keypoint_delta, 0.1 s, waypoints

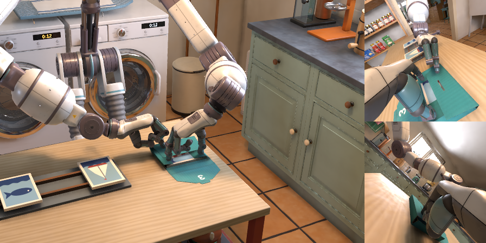R -34 897 1507, 66 75 2, 71 -64 30, 0, tips 29 54 100, 26 60 154, 8 54 93. L 43 902 1469, -4 99 11, 92 -1 40, 62, tips 21 -2 153, 22 -114 154, 9 -54 93. Base. Camera 937, 2 47 88, 100 -4 0

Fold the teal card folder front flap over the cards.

R501501500500499501500499501t500501499i500499500 L503505501500501502492499498t500504500i500499500m500500499 B500500500
